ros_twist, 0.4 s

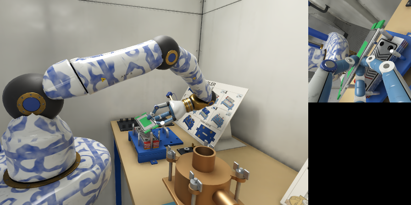R 448 111 979, -81 45 -37, 37 -10 -92, 0, tips 0 -9 146, 5 4 145, -5 4 145. Base. Camera 53 -462 1232, 56 79 -25, 82 -57 2

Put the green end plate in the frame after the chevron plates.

twist: {linear: {x: 0.000, y: 0.000, z: -0.052}, angular: {x: -0.03, y: 0.03, z: 0.00}}
gripper: {position: 0.023}
thumb: {thumb_x: 0.000, thumb_y: 0.000, thumb_z: 0.000}
index: {index_x: 0.000, index_y: 0.000, index_z: 0.000}
middle: {middle_x: 0.000, middle_y: 0.000, middle_z: 0.000}
cmd_vel: {linear: {x: 0.000, y: 0.000}, angular: {z: 0.000}}
